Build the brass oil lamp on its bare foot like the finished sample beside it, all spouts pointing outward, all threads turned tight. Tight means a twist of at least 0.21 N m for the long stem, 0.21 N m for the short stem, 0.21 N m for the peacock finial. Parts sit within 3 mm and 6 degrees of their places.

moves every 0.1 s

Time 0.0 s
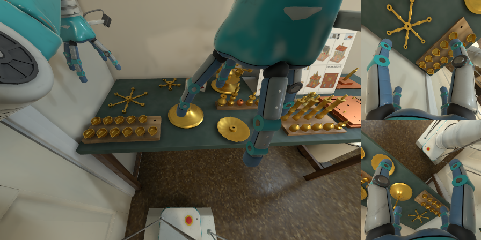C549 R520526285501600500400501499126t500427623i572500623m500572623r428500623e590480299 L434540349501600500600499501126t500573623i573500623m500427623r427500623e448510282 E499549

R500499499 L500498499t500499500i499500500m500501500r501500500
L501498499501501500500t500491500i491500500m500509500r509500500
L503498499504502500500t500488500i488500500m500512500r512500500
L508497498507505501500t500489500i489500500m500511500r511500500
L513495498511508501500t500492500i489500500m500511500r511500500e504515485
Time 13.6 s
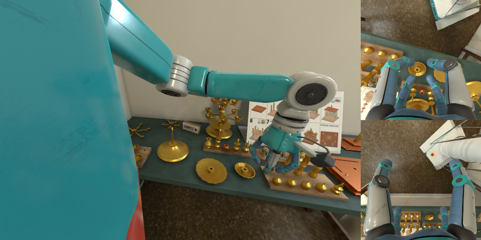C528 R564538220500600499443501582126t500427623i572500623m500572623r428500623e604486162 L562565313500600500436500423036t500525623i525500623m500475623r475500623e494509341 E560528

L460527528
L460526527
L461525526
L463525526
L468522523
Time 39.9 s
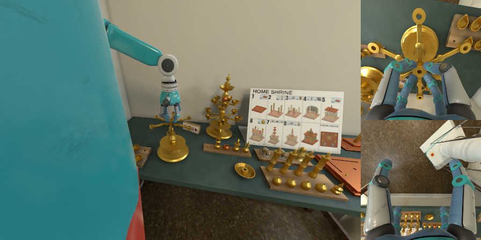C528 R563538220500600499443501582126t500427623i572500623m500572623r428500623e604486162 L492556365500600499426500433021t500516623i519500623m500481623r484500622e426471356 E560528

Li475499486m502524486r520499488
L499498499i475499485m502524486r520498488
Li475498485m502524486r520498488
Li475498485m502524486r520498488
L499499499i475498485m503524486r520498488
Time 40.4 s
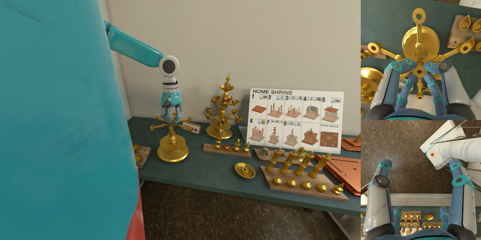C528 R563538220500600499443501582126t500427623i572500623m500572623r428500623e604486162 L492556365501600499426500433021t500516623i519500623m500481623r484500622e426471356 E560528

L499502500i475498485m503524485r520498488
L498505500499500500500i475498485m503524485r520498488
L498507499t501486492i475498485m503524485r520498488
L499508498t501486492i475498485m503524486r520498488
L499507499t501486492i475498485m503524486r520498488
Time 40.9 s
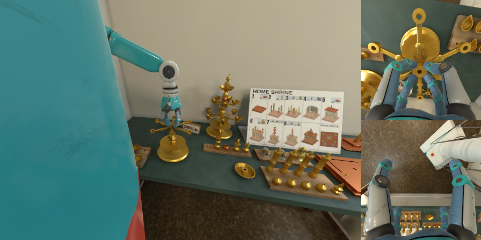C528 R563538220500600499443501582126t500427623i572500623m500572623r428500623e604486162 L492561365501600498426499433021t500516623i519500623m500481622r484500622e427474356 E560528

L499506500t501486492i475498485m503524486r520498488
L500506500t501486492i475498485m503524486r520498488
L500506499t501486492i475498485m503524486r520498488
L499504499t501486492i475498485m503524486r520498489
L499501499i475498485m503524486r520498489
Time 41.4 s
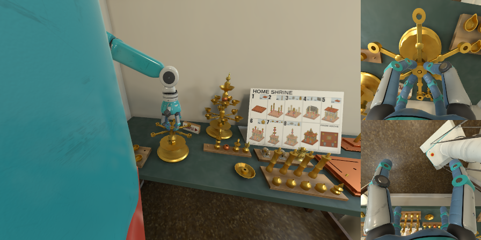C528 R563538220500600499443501582126t500427623i572500623m500572623r428500623e604486162 L492565365501600498426499433021t500516623i519500623m500481622r484500622e427478356 E560528

Li475498485m503524486r520498489
Lt501486493i475498485m503524486r520498489
Lt501486493i475498485m503524486r520498489
Lt501486493i475498485m503524486r520497489
L500499500i475498485m503524486r520497489
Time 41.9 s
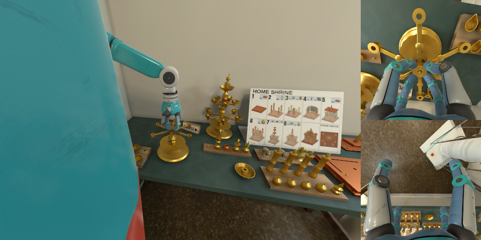C528 R563538220500600499443501582126t500427623i572500623m500572623r428500623e604486162 L492565365501600498426499433021t500516623i519500623m500481622r484500622e427478356 E560528

L500501500i475498485m504524486r520497489
L499502499t501486492i475498484m504524485r520497489
L499503499t501486492i474498484m504524485r519497489
L499503500t501486492i475497485m504524485r519497489
L500502500t501486493i476497486m504524486r519497489
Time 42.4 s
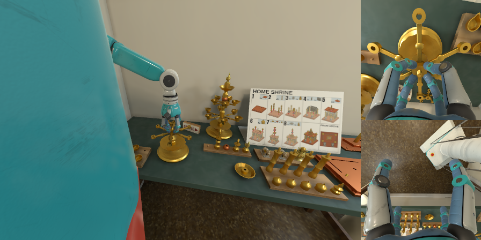C528 R563538220500600499443501582126t500427623i572500623m500572623r428500623e604486162 L492568365501600498426499433021t500516623i519500622m500481622r484500622e428480356 E560528

L500500499t501486493i476497486m504524486r519497489
Lt501486493i475497485m504524486r519497489
Lt501486493i475497485m504524486r519497489
Lt501486493i476497486m504524486r519497490
Lt501486493i476497486m504524486r519497490
L499499500500499500500t500493497i487498494m502513494r510498496
Lt500500499i499500500m500501500r501500500
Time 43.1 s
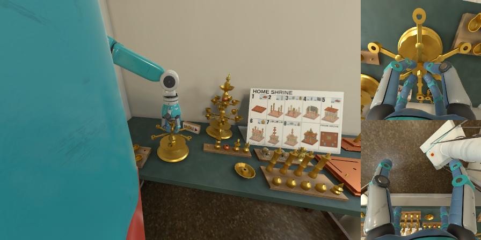C528 R563538220500600499443501582126t500427623i572500623m500572623r428500623e604486162 L492568365500600499426499433022t500516623i519500623m500481622r484500623e428480356 E560528

Lt500501500i501500500m500499500r499500500
Lt500502500i502500500m500498500r498500500
L499498499t500503500i503500500m500497500r497500500
L500496499500501500500t500507500i505500500m500495500r494500500
L500490500i505500500m500494500r494500500
L500481500i502500500m500497500
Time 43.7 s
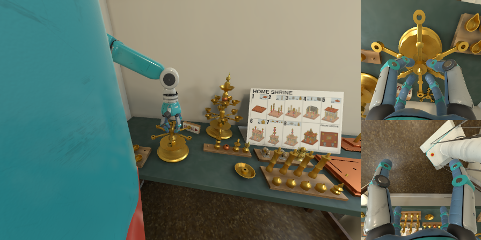C528 R563538220500600499443501582126t500427623i572500623m500572623r428500623e604486162 L492565365501600498426499433037t500524623i526500623m500474623r477500623e428479356 E560528

L504475500500496500500m500500501
L511471500500489501500m500501500
L524474501500481500500r499500500e514500505
L537484502500472500500e525515507
L546493502500466500500
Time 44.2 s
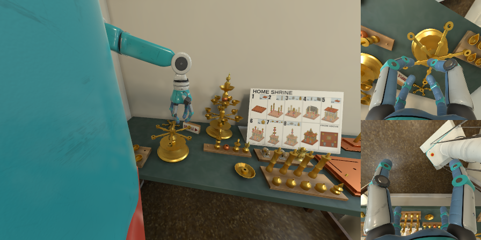C528 R563538220500600499443501582126t500427623i572500623m500572623r428500623e604486162 L505554365500600499453499412037t500525623i525500623m500475623r475500623e433478358 E560528

L551498502500463500500
L553503502500461500500
L553506502501461500500
L551508501501462500500
L549510501500463500500
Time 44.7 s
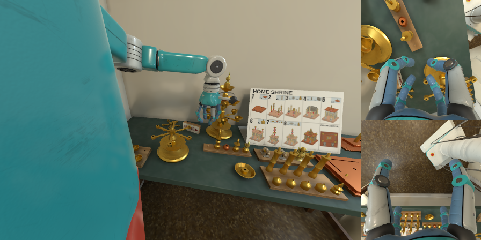C528 R563538220500600499443501582126t500427623i572500623m500572623r428500623e604486162 L534557366500600499523499403037t500525623i525500623m500475623r475500623e459494358 E560528

L542512501500468500500
L532512501501474500500
L521511501501483500500
L511509500501492499500
L504505500
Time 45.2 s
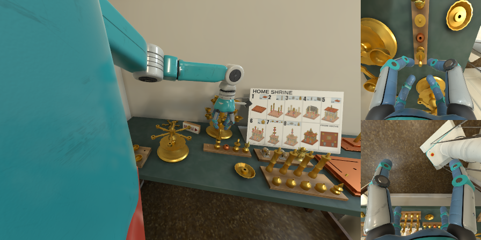C528 R563538220500600499443501582126t500427623i572500623m500572623r428500623e604486162 L547563367500600499555499417037t500525623i525500623m500475623r475500623e476501353 E560528

hold
L499499500500500500500
hold
hold
L500503499
L500508499
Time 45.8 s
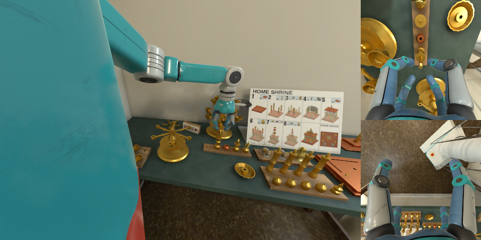C528 R563538220500600499443501582126t500427623i572500623m500572623r428500623e604486162 L547565367500600499555499417037t500525623i525500623m500475623r475500623e476501353 E560528

L499515499
L499521500
L499525500
L499526500
L499524500
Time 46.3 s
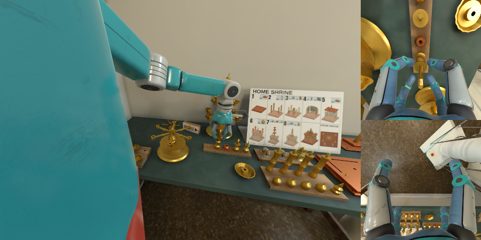C528 R563538220500600499443501582126t500427623i572500623m500572623r428500623e604486162 L547578367500600499555499417037t500525623i525500623m500475623r475500623e479506350 E560528

L499520499
L500513499
L500507500
hold
L499500500
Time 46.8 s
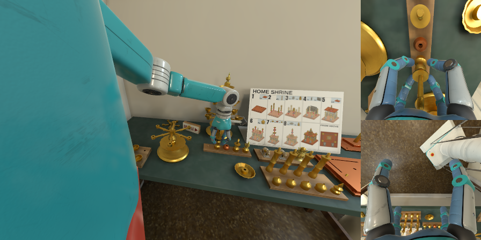C528 R563538220500600499443501582126t500427623i572500623m500572623r428500623e604486162 L548584367500600499555499417037t500525623i525500623m500475623r475500623e481509347 E560528

hold
hold
L499498499t500496500i496500500m500504500r504500500
Lt500495500i495500500r505500500
Lt500495500i495500500m500505500r505500500
Lt500495500i495500500m500505500r505500500
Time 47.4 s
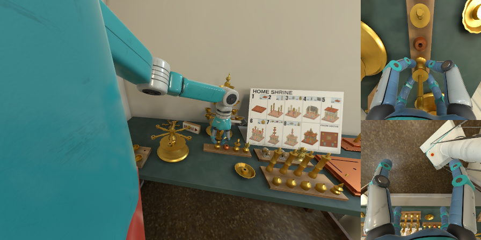C528 R563538220500600499443501582126t500427623i572500623m500572623r428500623e604486162 L547584367500600499555499417028t500520623i521500623m500479623r479500623e480509347 E560528

Lt500495500i495500500m500505500r505500500
Lt500495500i495500500m500505500r505500500
Lt500495500i495500500m500505500r505500500
Lt500495500i495500500m500505500r506500500
Lt500498500i494500500m500505500r506500500
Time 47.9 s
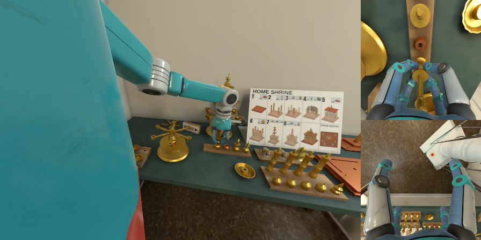C528 R563538220500600499443501582126t500427623i572500623m500572623r428500623e604486162 L547584367500600499555499417016t500514624i516500624m500484624r485500624e480509347 E560528

Lt500498499i497500499m500502499r502500499
Lt500493496i490500495m500510495r509500495
hold
Lt500494497i491500495
L499496500m500508496
L499492500i492500496
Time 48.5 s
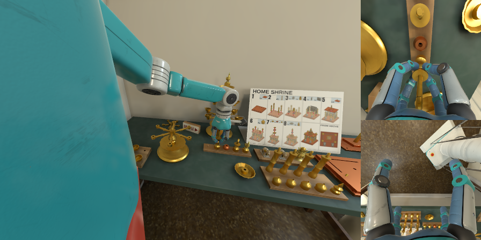C528 R563538220500600499443501582126t500427623i572500623m500572623r428500623e604486162 L547583367500600499555499417014t500513623i514500623m500486623r487500623e480509347 E560528

L498482499m500509496e494491508
L496471496500499500500t500494497i491500495m500510495r509500495e487487511
L487462493500495500500t500493496i489500494m500511494r510500494e478485515
L478455490500491500500t500492496i488500494m500513494r512500494
L471452488500489500500t500491496i486500493m500514493r513500494
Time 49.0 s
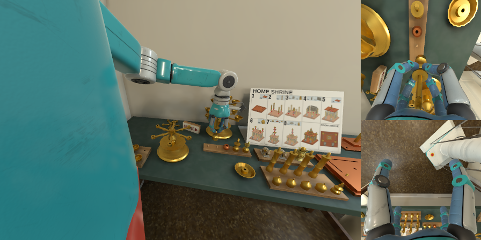C528 R563537220500600499443501582126t500427623i572500623m500572623r428500623e604486162 L540565364500600500563500422013t500512622i514500623m500486623r487500623e470502354 E560528

L467452488500488500500i485500492m500515492r514500493
L462456489499487500500t500490495i484500491m500516491r515500492
L458459492499487500500t500489494i482500490m500518490r516500490
L453465495500487500500t500489493i481500489m500519489r518500489
L449473498500487500500t500488493i480500488m500520488
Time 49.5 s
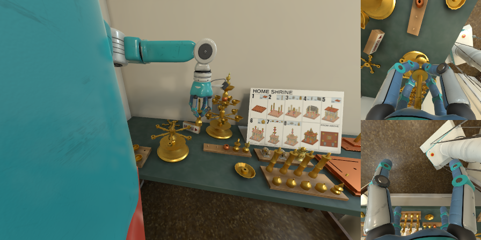C528 R563537220500600499443501582126t500427623i572500623m500572623r428500623e604486162 L517544359501600500579499439012t500512622i514500623m500486623r487500623e447490359 E560528

L447485502499488500500t500487493i479500487m500521487r520500488
L448496507499489500500t500487492i478500486m500522485r521500486
L456506510500490500500t500486492i477500485m500524485r522500486
L467511510500492500500t500485491i475500484m500525483r523500484e477476493
L479509507500496501500i474500482m500526482r524500483
